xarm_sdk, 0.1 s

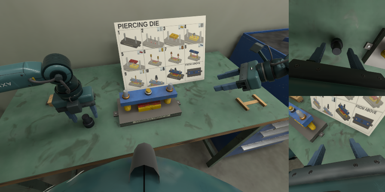R 503 -297 963, 37 66 -65, 87 -50 0, 70. L 383 216 902, 0 0 -100, 28 -96 0, 62. Base. Head 0 47. Camera 109 0 1306, 68 0 -73, 0 -100 0
right.set_servo_cartesian([503.2, -297.4, 962.7, -179.6, -49.4, 60.0])
right.set_gripper_position(541)
left.set_servo_cartesian([383.5, 215.9, 901.9, 180.0, 0.2, 16.4])
left.set_gripper_position(476)
base.move(0.0, 0.0, 0.0)
head.move(-0.1, 47.0)

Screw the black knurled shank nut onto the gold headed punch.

right.set_servo_cartesian([503.1, -297.4, 962.7, -179.6, -49.4, 60.0])
left.set_servo_cartesian([383.4, 215.9, 877.9, 179.8, -0.3, 16.4])
head.move(0.0, 47.0)
